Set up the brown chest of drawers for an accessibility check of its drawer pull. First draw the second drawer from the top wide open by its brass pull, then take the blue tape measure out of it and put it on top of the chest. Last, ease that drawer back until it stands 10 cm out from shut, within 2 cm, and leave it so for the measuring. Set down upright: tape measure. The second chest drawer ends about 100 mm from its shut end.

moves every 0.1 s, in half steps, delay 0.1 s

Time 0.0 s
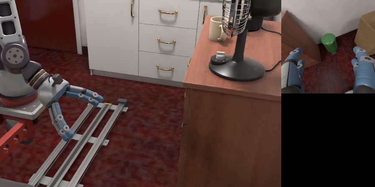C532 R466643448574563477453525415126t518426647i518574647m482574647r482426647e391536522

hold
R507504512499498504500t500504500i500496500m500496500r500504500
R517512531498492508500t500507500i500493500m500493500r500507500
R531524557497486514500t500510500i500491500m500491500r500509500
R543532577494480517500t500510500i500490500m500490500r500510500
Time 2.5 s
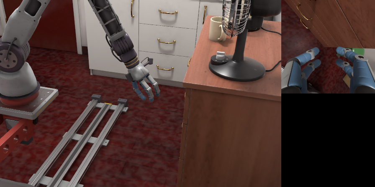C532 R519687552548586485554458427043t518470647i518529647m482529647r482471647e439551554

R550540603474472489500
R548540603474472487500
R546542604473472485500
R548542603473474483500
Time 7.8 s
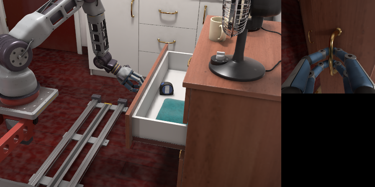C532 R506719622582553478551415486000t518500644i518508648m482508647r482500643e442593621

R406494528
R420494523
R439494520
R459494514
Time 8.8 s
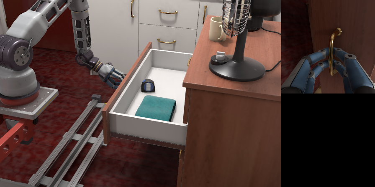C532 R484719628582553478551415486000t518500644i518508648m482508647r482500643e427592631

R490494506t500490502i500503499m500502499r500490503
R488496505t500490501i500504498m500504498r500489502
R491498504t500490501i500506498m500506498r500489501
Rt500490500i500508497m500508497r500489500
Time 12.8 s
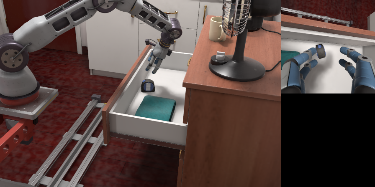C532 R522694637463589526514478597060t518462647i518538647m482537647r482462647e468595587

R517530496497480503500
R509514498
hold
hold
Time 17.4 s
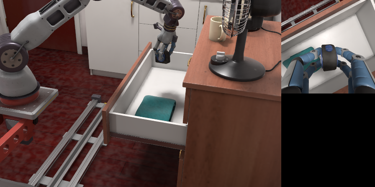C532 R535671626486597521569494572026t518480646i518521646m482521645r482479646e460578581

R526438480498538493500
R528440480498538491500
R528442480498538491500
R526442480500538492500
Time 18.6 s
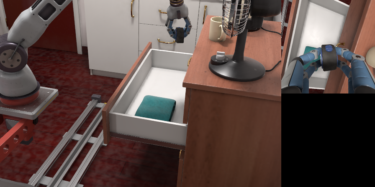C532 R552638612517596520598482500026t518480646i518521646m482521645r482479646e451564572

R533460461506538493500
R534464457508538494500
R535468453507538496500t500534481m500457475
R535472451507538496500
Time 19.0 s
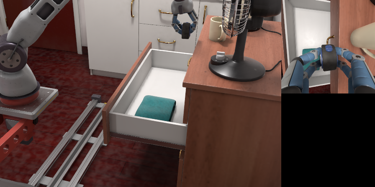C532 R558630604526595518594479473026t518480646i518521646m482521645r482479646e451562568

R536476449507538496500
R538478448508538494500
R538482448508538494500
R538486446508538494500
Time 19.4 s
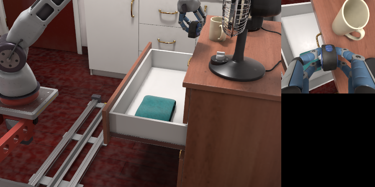C532 R566625594534593516583479448026t518480646i518521646m482521645r482479646e452563565

R541492444509538496500
R541500444509536496500
R538508446509534496500
R533510453507530498500
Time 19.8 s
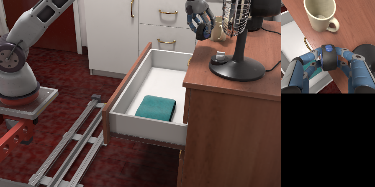C532 R574624583540591512566480427026t518480646i518521646m482521645r482479646e456566561

R528512462504524499500
R518510478502516499500
R507502487
hold
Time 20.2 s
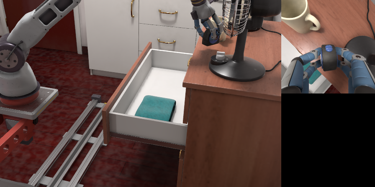C532 R580626575543590508552483416026t518480646i518521646m482521645r482479646e459569558

hold
hold
R500514502
R500528502
R500538500
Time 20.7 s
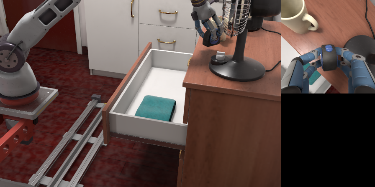C532 R580627574543590508551483416026t518480646i518521646m482521645r482479646e459569558

R500534500
R500528500
R498520500
R498510500502500500500
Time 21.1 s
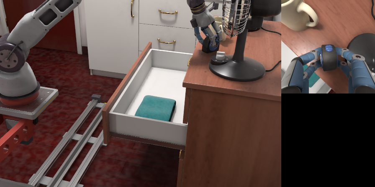C532 R580634574543590508551483416026t518480646i518521646m482521645r482479646e459570558

hold
R500506500500500502500
hold
hold
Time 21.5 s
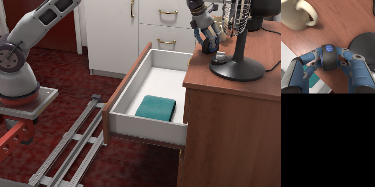C532 R580635574543590509551483416025t518480646i518522646m482521645r482479646e459569558

Rt500518492i500475490m500476491r500525489
Rt500499500i500499500m500499500r500501500
Ri500500501m500500501r500499500
Ri500499500m500500499
Rt500500499i500499500
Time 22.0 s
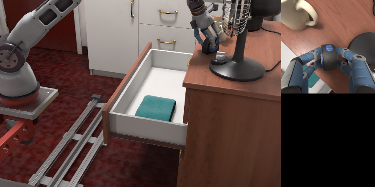C532 R580635574543590508551483416030t519478646i518524647m482523647r482477646e459569558

R500506500t500499500i500500499m500500499r500499500
Rt500495500i500503499m500503500r500495500
Rt500490501i500508500m500509501r500490500
Rt500489501i500510500m500510501r500490500
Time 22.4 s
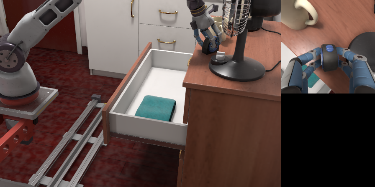C532 R580636574543590508551483416035t519475646i518526646m482525646r482474646e460570558

Ri500507500
Rt500497500i500503500m500503500
hold
R498488500
R495466497
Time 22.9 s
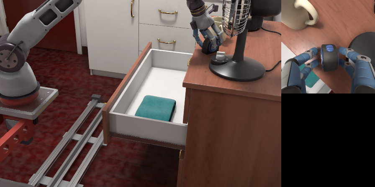C532 R580636574543590508551483416052t519466646i518534646m482534647r482466646e460570558

R489444493
R484428492
R472432497504500501500
R457446508505500503500
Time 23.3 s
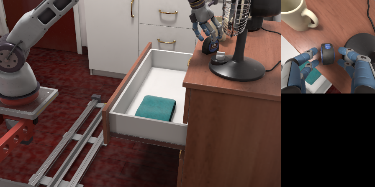C532 R578626573543590508551483416052t519466646i518534646m482534647r482466646e457567558

R437474521511502505500
R417494535517504506500
R403512541523506506500
R398526546528510505500
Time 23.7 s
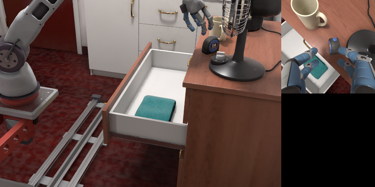C532 R566619577541590515550491414052t519466646i518534646m482534647r482466646e447557557

R398538546530516505500
R399546547532520506500
R403552548532524506500
R403558548530528505500
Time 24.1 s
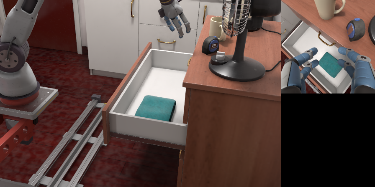C532 R546626587541587528541510410052t519466646i518534646m482534647r482466646e430545556

R406564546526530504500
R408566547524530504500
R413568544519532505500
R412570546517532506500
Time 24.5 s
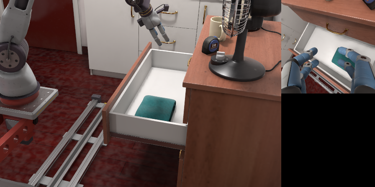C532 R527638597545582536522529407052t519466646i518534646m482534647r482466646e418540557

R414572546511532507500
R416574545507532506500
R431564536503526505500
R455542522499516504500
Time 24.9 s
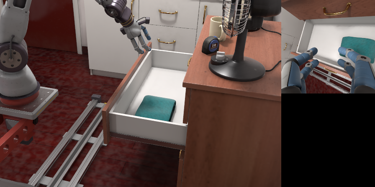C532 R510653606550580532499537407052t519466646i518534646m482534647r482466646e413538562

R479522511500508502500
R485516509498504501500
R486516507498504501500
R485516509500504500500
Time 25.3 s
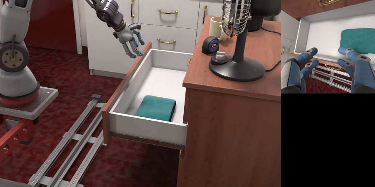C532 R503659610551581527491537408052t519466646i518534646m482534647r482466646e413539565

R485514511500504500500
R485514511500504502500
R485514509498504501500
R485514509498506501500
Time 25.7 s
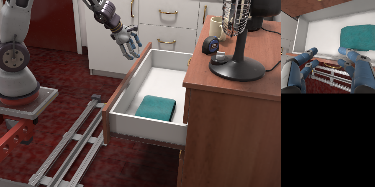C532 R500662611552582526488537408052t519466646i518534646m482534647r482466646e413539567

R481518510498508501500
R462542521493512504500
R439568536486514505500
R427586543483516504500
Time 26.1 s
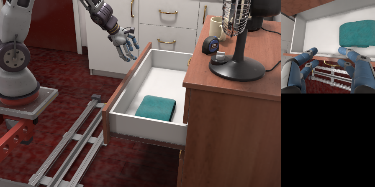C532 R496667614552583521482535408052t519466646i518534646m482534647r482466646e414540570

R429588544481514501500
R433590543479510501500
R438592542477508502500
R442598541477504502500
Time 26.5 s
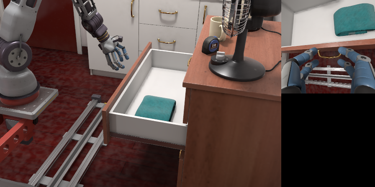C532 R482685622552585505473522406052t519466646i518534646m482534647r482466646e418547588

R447602538477502502500
R456600534481498503500
R468594527484496504500
R491580518491494504500
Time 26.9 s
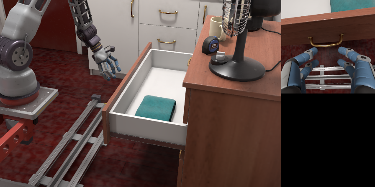C532 R471705630550586490470506405052t519466646i518534646m482534647r482466646e421562610

R512564509493496504500
R531542500
R541526492
R551514486500498500500
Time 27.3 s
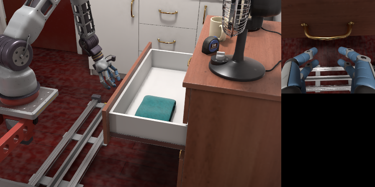C532 R472719632548587486473500404052t519466646i518534646m482534647r482466646e426574619

R555510485
R568506482
R586500478
R601498476i500500501
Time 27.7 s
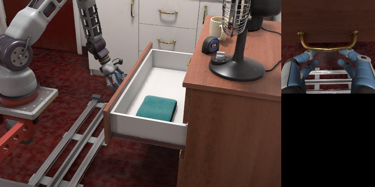C532 R481721629548587486474499403052t518466646i518534646m482534647r482466646e433577616

R603498475t501500501
R604498473
R604498473
R604498473
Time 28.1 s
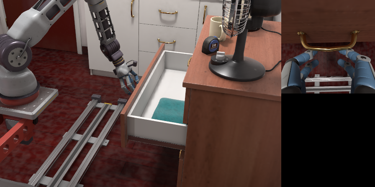C532 R501721624548587486474499404053t518466647i518535647m482534647r482466646e444579609

R604498473
R606498473i500499500
R602498472
R591498475
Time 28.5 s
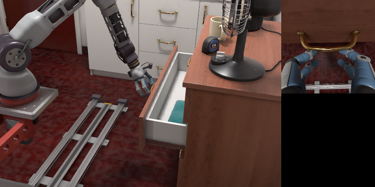C532 R520721619548587486474499404053t518466647i518535647m482534647r482466646e453584602

R578496478
R555496485
R537496491
hold
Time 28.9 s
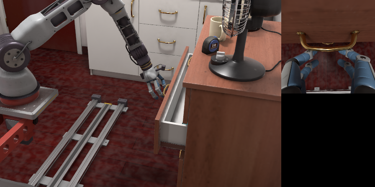C532 R534721615548587486474499403052t518465647i518534647m482534647r482466646e459588597

R511496497t501501499
R507496498
hold
Rt501501500
R496496501t501497500i500504500m500504500r500496500
R478496507t501493500i500509500m500508500r500493500
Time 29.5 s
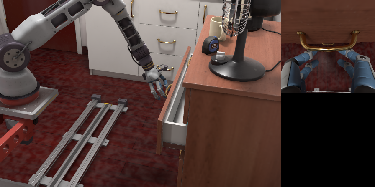C532 R536721614548587486474499403052t518465646i518534647m482534647r482466646e460589596

R453494513t501488500i500514500m500511500r500490500
R429492519502502500500t500487500i500513500m500511500r500489501
R416486522t499493500i500507500r500492500
R412482523t499498500
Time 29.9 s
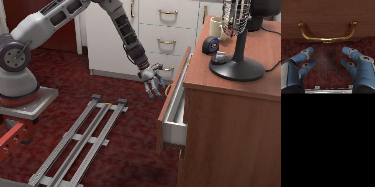C532 R528720617548587486473500404076t519454647i518546647m482544647r482456647e456585599

R414476524
R418476521
R432478518
R447482513
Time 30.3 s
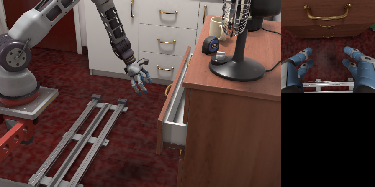C532 R511716621548587487473500404081t518452646i518548647m482548647r482452646e447577603

R467488508
hold
hold
R500500500500498500500
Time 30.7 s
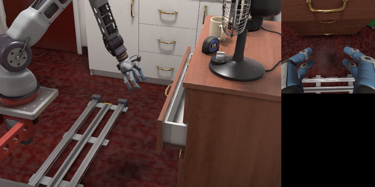C532 R503713624548587487473500404081t518452646i518548647m482548647r482452646e442574605

hold
hold
hold
hold
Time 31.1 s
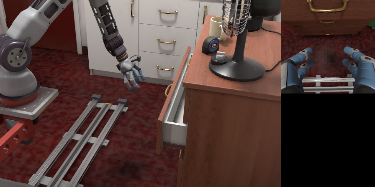C532 R503713624548587487474500404081t518452647i518548647m482548647r482452646e442574605

hold
hold
hold
hold
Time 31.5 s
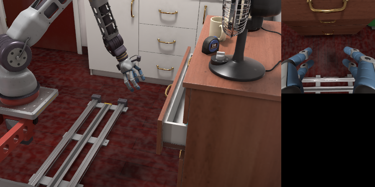C532 R503713624548587487474500404081t518452646i518548647m482548647r482452646e442574605

hold
hold
hold
hold
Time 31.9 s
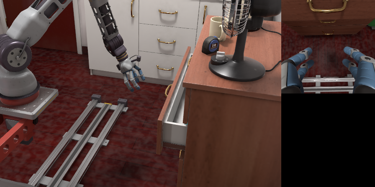C532 R503713624548587487474500404081t518452646i518548647m482548647r482452646e442574605

done
